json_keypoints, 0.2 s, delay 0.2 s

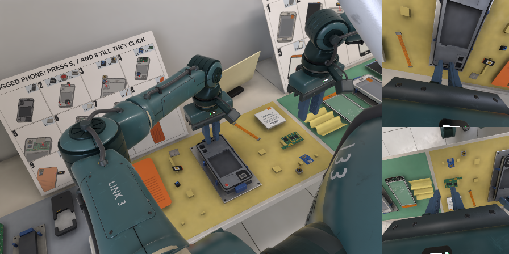R 381 -212 931, 0 0 -100, 0 100 0, 26. L 500 -9 863, 0 0 -100, 7 100 0, 14. Base. Camera 39 223 1422, 66 -26 -70, -47 -87 -13
{"right": {"points": [381.4, -212.4, 1050.9, 381.0, -235.1, 930.9, 381.0, -189.0, 931.0]}, "left": {"points": [499.8, -8.4, 983.3, 501.0, 8.1, 863.3, 498.7, -25.5, 863.4]}, "base": [0.0, 0.0, 0.000]}

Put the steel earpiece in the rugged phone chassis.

{"right": {"points": [381.2, -212.2, 1050.9, 381.0, -235.1, 930.9, 381.0, -189.0, 930.9]}, "left": {"points": [499.6, -8.3, 982.3, 501.5, 15.6, 862.3, 498.1, -33.0, 862.4]}, "base": [-0.1, -0.1, 0.000]}
